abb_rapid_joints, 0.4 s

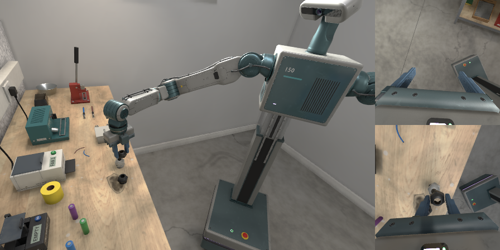R joints 10 61 81 61 -97 -74, 474 -665 81, -3 1 -100, -91 41 3, 38. L joints -9 109 134 -91 57 18, 421 386 265, 25 -8 -97, -50 -86 -6, 110. Torso joints 834. Camera 989 -265 644, -82 -20 -53, -31 94 12
T_ROB_R: MoveAbsJ [9.9,61.5,81.2,60.7,-97.1,-73.6], vmax, fine, tool0;
T_ROB_R: g_MoveTo 38.3;
T_ROB_L: MoveAbsJ [-8.6,109.3,134.4,-90.5,57.0,17.6], vmax, fine, tool0;
T_ROB_L: g_MoveTo 110.0;
Set_torso [834.3];

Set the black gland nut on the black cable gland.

T_ROB_R: MoveAbsJ [16.6,53.6,82.5,52.0,-102.6,-121.8], vmax, fine, tool0;
T_ROB_R: g_MoveTo 24.3;
T_ROB_L: MoveAbsJ [-8.5,109.2,134.4,-90.6,57.2,17.6], vmax, fine, tool0;
